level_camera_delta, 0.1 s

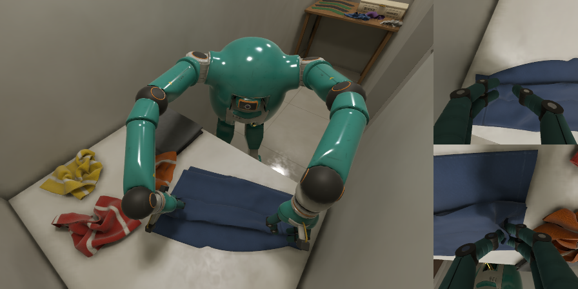R -132 634 288, 14 89 43, -95 1 30, 0, tips 0 -9 145, 12 5 145, -12 3 145. L 195 567 170, -6 100 -8, -97 -4 22, 21, tips 0 20 146, 12 -18 147, -12 -19 147. Base. Camera 1490, 2 76 65, 100 -2 0

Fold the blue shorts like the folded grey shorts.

R503503493497500501500t500526484i500482490m500481490 L500500500500500500501t500500500i500500500m500500500 B500500500
